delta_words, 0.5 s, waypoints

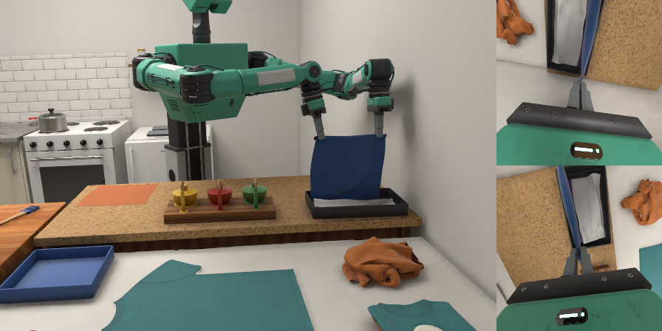R 234 265 1410, 20 97 -10, 2 -11 -99, 8. L 428 265 1420, 2 99 -10, -3 10 99, 2. Base. Camera 503, -1 25 97, 100 3 0

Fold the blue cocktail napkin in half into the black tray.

R right 1 down 38 near 37 tipaway 0 close 1 L right 1 down 37 near 36 tipaway 1 open 1 B500500500
